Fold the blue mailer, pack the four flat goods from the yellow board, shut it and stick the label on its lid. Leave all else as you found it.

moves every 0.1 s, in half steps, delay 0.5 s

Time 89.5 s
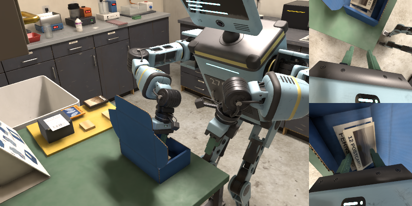C529 R497672460473594478428465440056e482608543 L542640422478596516564502577039e631596411

hold
R503470504
R503436510
R496418517500504500500
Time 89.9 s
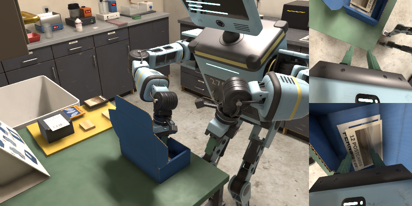C529 R498674461479596482426473438056e483610542 L542640422478596516564502577039e631596411

R488426530498510498506
R471446556495524495500e472466558
R454470587493540491511
R444486603491550491500
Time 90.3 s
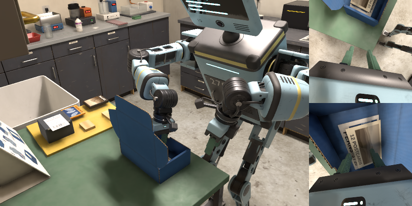C529 R498669461479596482426472438056e482609543 L542640421478596516564502577039e631596411

R442490609489554491506
R442492609488554489500e470500619
R442492609490552489507
R440492607491550491500
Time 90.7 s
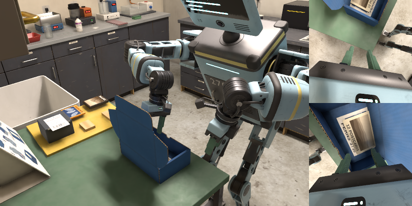C529 R492655474479596482416473453069e476600556 L542640421478596516564502577039e631596411

R434496606491550491505
R429500601493544491500e505512610
R425504597493540493506e514512603
R422506596493538493500e518512599
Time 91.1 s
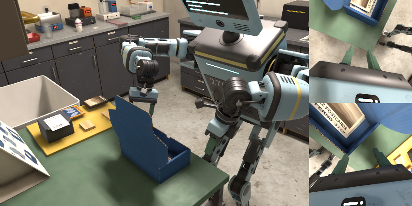C529 R481653495479596482404477488081e470600575 L542640422478596516564502577039e631596411

R422508596493538493505
R422506596493538493500
R422506596493538493506
R422506594493538495500
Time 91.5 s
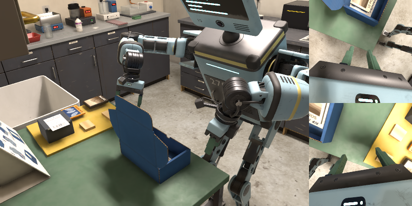C529 R466653517479596483404483523093e469603600 L542640422478596516564502577039e631596411

R420508594493538495505
R422508594493536495500
R424512593493534495500
R433524584497524496500
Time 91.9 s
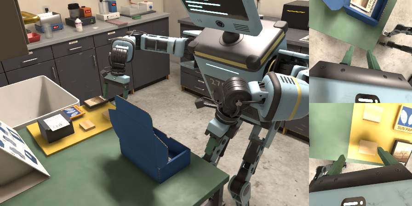C529 R449654538480597483414491551104e474607621 L542640422478596516564502577039e631597411

R445534566500512498500e511502519
R465526541500504500500
R484510518
R497504505
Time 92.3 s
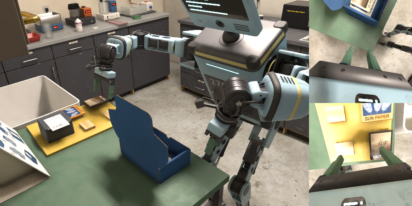C529 R431656558480597483432498573109e480610633 L542640422478596516564502577039e631597411

R500500500
hold
hold
R494524497
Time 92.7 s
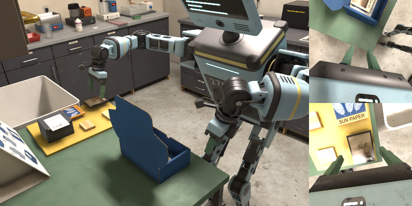C529 R421661571480597484438500579109e483611637 L542640422478596516564502577039e631596411

R489548493
R491556495
R496546499
R498526500
hold
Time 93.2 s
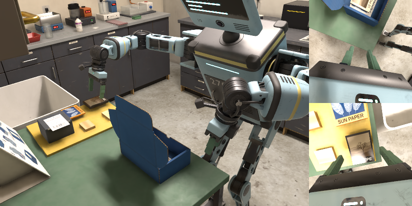C529 R421662571480597484438500578109e483611638 L542640422478596516564502577039e631596411

hold
R502500498500500500466
hold
R500500500
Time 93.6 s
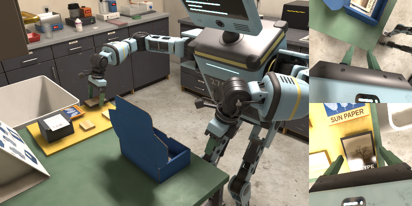C529 R419672570480597484438500578109e482613636 L542640422478596516564502577039e631596411

hold
hold
hold
R500470500
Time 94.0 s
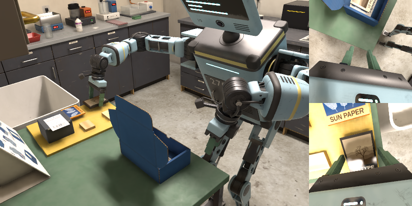C529 R419673570480597484438500579092e482613636 L542640422478596516564502577039e631596411

R503444494
R518442471
R535456445
R550474420500498500500e482484474
R561486403
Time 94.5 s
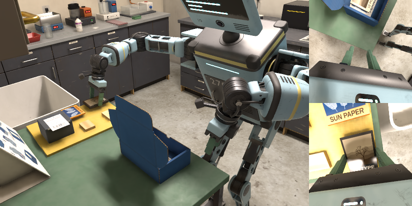C529 R419673570480597484438500578084e482613636 L542640422478596516564502577039e631596411

R568492394
R570494393
R568494396500498500500
R568492394e471488423
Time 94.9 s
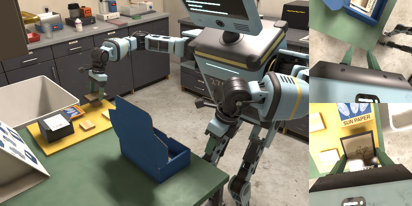C529 R423662564480597484438500579084e481612634 L542640422478596516564502577039e631596411

R568492394498498500500e474484417
R568492394e479482408
R568492396
R568494396500498498500
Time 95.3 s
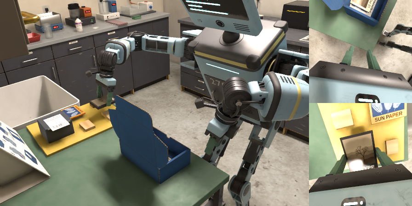C529 R438659542480597484437500578084e475609623 L542640422478596516564502577039e631596411

R572500395
R573496397e504488395
R575498399e511488393
R575498399e519492392
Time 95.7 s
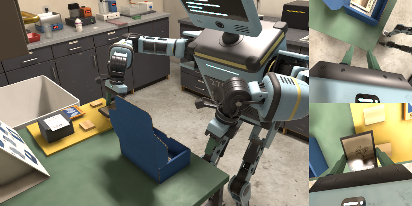C529 R453658519480597484437500577084e470606605 L542640422478596516564502577039e631597411

R575500399e528494393
R575502399498498502500e536496394
R575500399e544502395
R570502408e549502402
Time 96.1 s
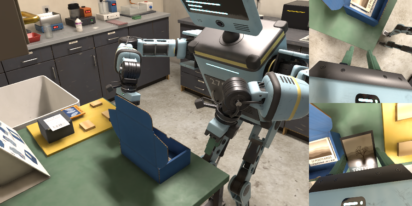C529 R468657496481597484436500577084e469604582 L542640421478596516564502577039e631596411

R545500443
R515498480
hold
hold
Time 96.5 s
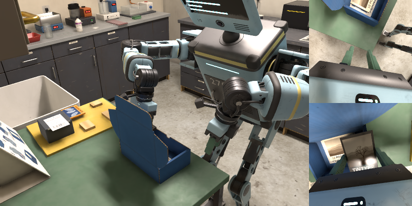C529 R487657472480597484436500576084e478603552 L542640422478596516564502577039e631596411

hold
hold
R499528490
R495558478
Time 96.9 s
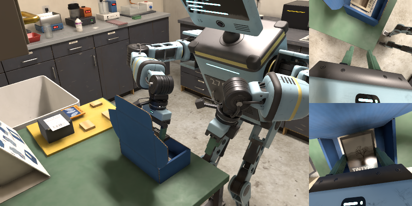C529 R495657461480597483435500576084e482603544 L542640421478596516564502577039e631596411

R496570482
R499564494
R500550500e501522496
R500532500500500500519e502512498
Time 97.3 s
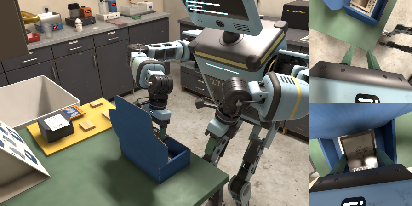C529 R495657461480597483435500576084e482603544 L542640421478596516564502577039e631596411

R500516500e500506500
hold
hold
hold
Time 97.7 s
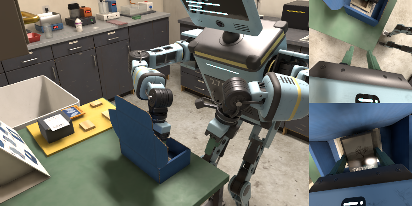C529 R494671458480597483435500576084e483611541 L542640421478596516564502577039e631596411

hold
R502472502500500500493
R505442503500500500472
R505424505
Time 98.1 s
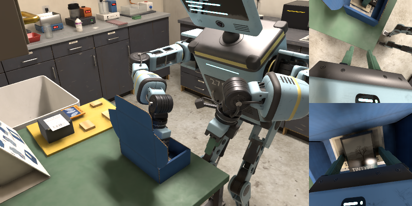C529 R494675458480597483436500576103e483613541 L542640422478596516564502577039e631597411

R509426509500498500475e499454508
R502428518502494502500e496452515
R490434530505490505493
R463460556508476511500
R436482578509462519495
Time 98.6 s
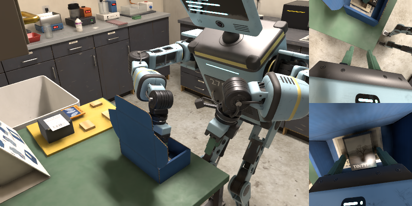C529 R495667459480597483436500576078e483608542 L542640422478596516564502577039e631597411

R422500592511456523500
R420500594513454522495e463492600
R420500594513454524500e470490605
R420502594513454524496e477496608
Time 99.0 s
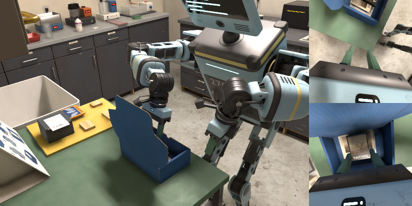C529 R495654463479596484432498574054e482601545 L542640421478596516564502577039e631597411

R420506592513456522500e483504611
R416502590511458521500e492504614
R413504587511462519500
R412504581511466519500
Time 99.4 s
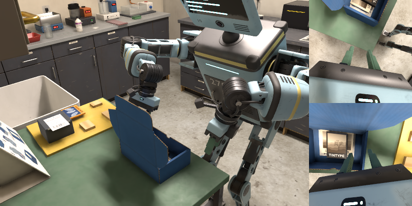C529 R479652481469593482415481548044e473598565 L542640422478596516564502577039e631596411

R412508579510466517500
R408508581508466517500e519514594
R408506581508466517500
R410504579508466517500
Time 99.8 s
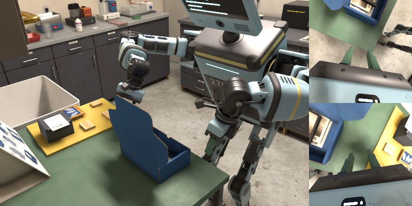C529 R459652503459588477409461512040e469599595 L542640422478596516564502577039e631596411

R410506579509466519500
R408508581511466519500
R410508579510468517500
R416510576508472515500e520510540
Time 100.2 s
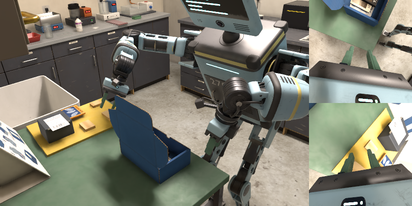C529 R441654519455585473414450489040e472602611 L542640421478596516564502577039e631597411

R425522573504480512500e516508530
R440532565503490506500
R465528541502496502500
R486512516
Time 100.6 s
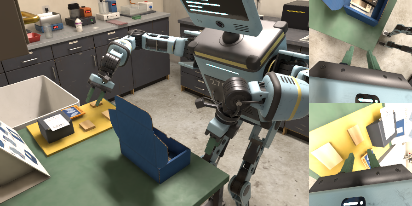C529 R421655536451580466427441465040e477607626 L542640422478596516564502577039e631597411

R496502503
hold
R500500500
hold
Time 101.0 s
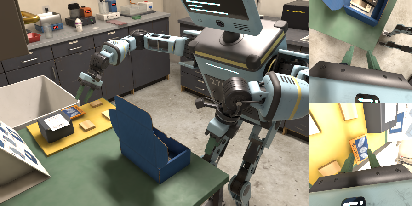C529 R405659551451578461438437452040e480610633 L542640422478596516564502577039e631596411

R500504500498500502492
R502524500490502514500
R504544501483502525486
R504548501481500525500
R502540498483498521500
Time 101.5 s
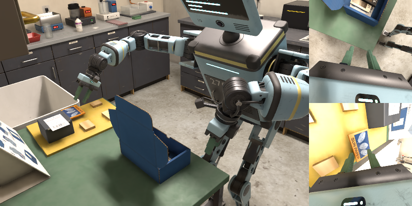C529 R403661554451578461439437452040e480610633 L542640422478596516564502577039e631596411

R495528493490498514500
R488514488
R482502484
R477502483500500500474
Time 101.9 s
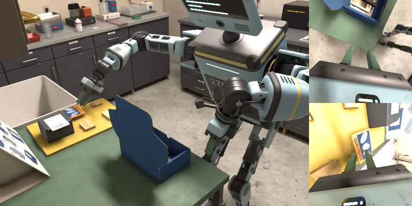C529 R403667554441568456446427458026e482613636 L542640422478596516564502577039e631596411

R484502488
R494498497
hold
hold
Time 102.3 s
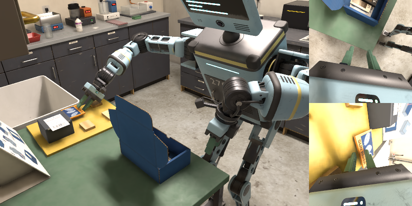C529 R402672552437560451453420463026e483615637 L542640422478596516564502577039e631596411

hold
R501484504507502491500
R501460504512502486500
R495442495510500486500
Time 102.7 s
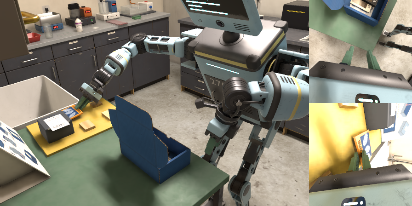C529 R399671550437559450453420463011e481615634 L542640421478596516564502577039e631596411

R496434484507500491500e490474485
R522438469503500495500e495476491
R556450454502498498500
R585468444
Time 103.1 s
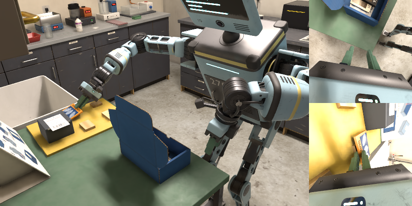C529 R399668550438562452450422462009e481614634 L542640422478596516564502577039e631596411

R602476437500498500500
R606480437
R608482437500498500500e487488482
R610482434500496500500e486484470
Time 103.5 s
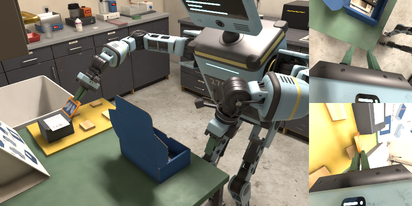C529 R405654544442568455446427458006e480609632 L542640422478596516564502577039e631596411

R610480432e480480458
R608482435e476476445
R606482433500498498500
R603484427500496500500
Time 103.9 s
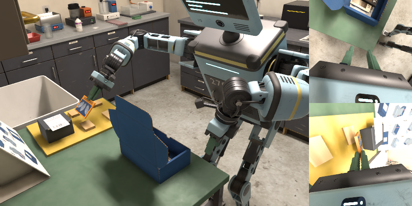C529 R425650533443568455447427457006e480609632 L542640422478596516564502577039e631596411

R596488420
R586492409e479468378
R579498400e488468366
R575498399e497482365
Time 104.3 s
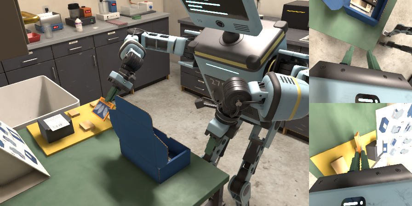C529 R449646519443568454447427457006e475604623 L542640422478596516564502577039e631597411

R573498397e510488365
R573502397e522488368
R572502395e533496370
R572502395e543500375
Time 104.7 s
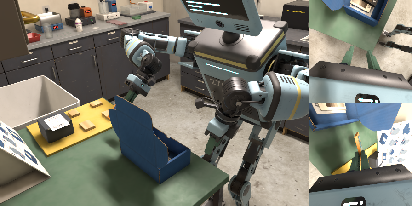C529 R469644500444568453448427456006e470598601 L542640422478596516564502577039e631597411

R565506404e546504393
R542502440498498500500e532500437
Re511500480
R498498500
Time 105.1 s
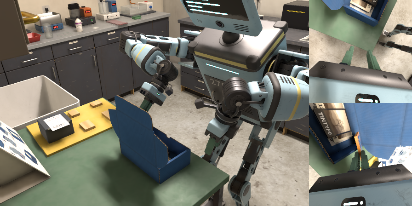C529 R485644478444568453448427456006e472595570 L542640422478596516564502577039e631597411

hold
hold
hold
R497530492
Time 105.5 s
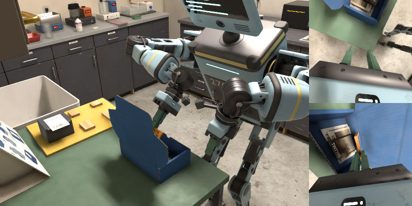C529 R497645461444568453448427455006e481595548 L542640421478596516564502577039e631597411

R492558487
R490562487498500502500
R493544491497500505500
R493532495497500505500
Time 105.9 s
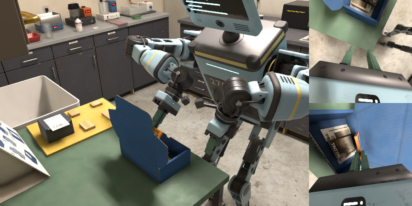C529 R496645462444568453448427456006e481595549 L542640421478596516564502577039e631596411

R495522497497500505517
R495512497501500496500
R495506497510500486535
R495508497519500477500
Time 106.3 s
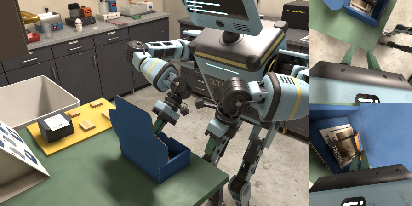C529 R495655459444567452449426456006e481601546 L542640421478596516564502577039e631596411

R495516497526500470516e502498498
R496522499528500466500e505502491
R498526498530500466503
R500534500530500466500
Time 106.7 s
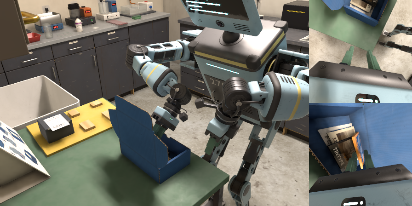C529 R494659458444568452448427456029e481604546 L542640422478596516564502577039e631596411

R502532500526500468500
R505520503515500480500
R509508507505500493500
hold
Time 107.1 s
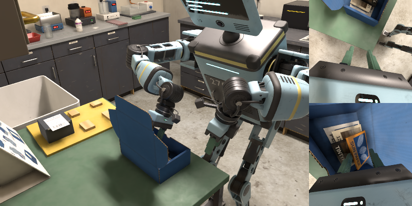C529 R493663458462587468434450444055e481604545 L542640422478596516564502577039e631596411

R503500504
hold
hold
R499466504
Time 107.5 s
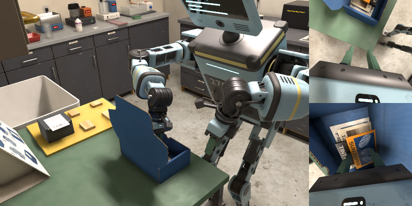C529 R494669458479596482427473438055e483609542 L542640421478596516564502577039e631596411

R497432510500500498495
R487416524499500490500e486456528
R477416536500498482492 L496498501
R468418543498496474500 L472482500502506500500
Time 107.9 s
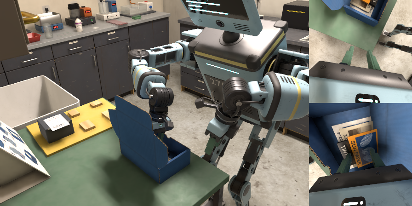C529 R494669459479596482427473438055e483609542 L542640422478596516564502577039e631596411

R458420548498496468500 L445468499504512501500
R448428550498498470500 L432462501506512501500
R442436548496498472500 L432462501506512501500
R436440547494498475500 L433462499505514503500
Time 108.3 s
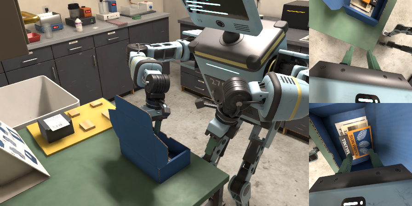C529 R493655462484597481426475438044e481603546 L542640421478596516564502577039e631597411

R430442546495500478497e487490538 L433464499505514503500
R430450534496500482497e495486519 L431468497504510501500
R431462516496500484497e501490496 L431478495504506501500
R436484489499500490497 L432492493502504502500
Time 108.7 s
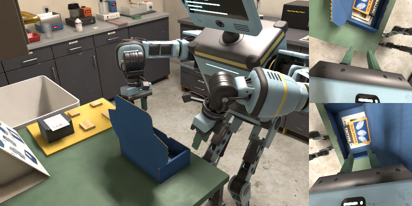C529 R483638473505598479424491436042e475600558 L531633422479595521569499572039e621595413

R440500464 L434502489
R461504465 L454506492
R484502484 L481504497
R498500498
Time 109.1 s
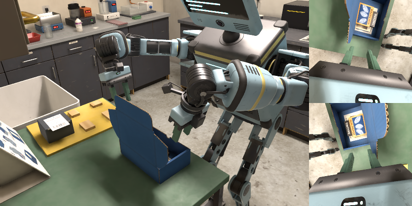C529 R468626481521595475424500435042e473598566 L516625421480594527576498565039e603592418

hold
hold
hold
hold
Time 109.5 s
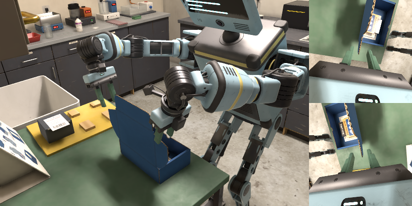C529 R457625476525594475424503435039e477597556 L504625420480594528577497564039e588592426

L500498500
L500498502
hold
L502500500
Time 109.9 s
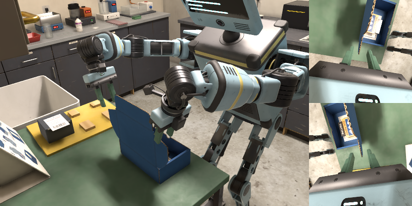C529 R457625476524594475424502435039e477597555 L504625420479594527577498564039e588592426

hold
hold
R505520491500500500492 L493520505500500500492
R512540484500500500483 L487540508500500500483
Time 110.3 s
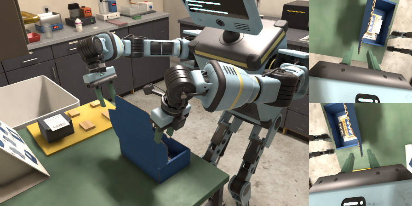C529 R457625476524594475424502435039e477597555 L504625420479594527576498564039e588592426

R514550482 L488550512
R512544486 L489546512e500514498
R507528493e498512502 L495528507e496508501
Re498498500 Le498504498
